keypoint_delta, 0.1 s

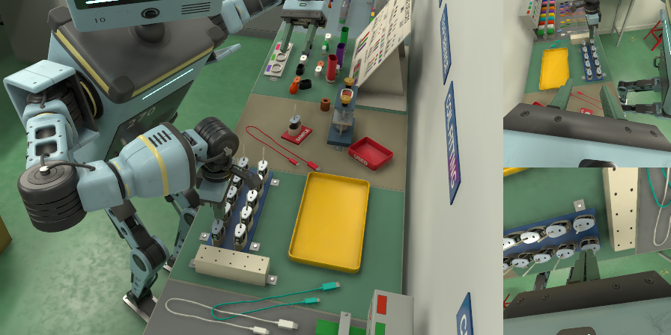R -72 822 753, -1 100 1, -24 0 -97, 1. L 106 628 1131, -29 61 -74, -84 20 50, 50. Base. Camera 1720, 0 67 74, 100 0 0

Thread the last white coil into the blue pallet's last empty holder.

R501504500499500496501500504 L500500500 B500500500
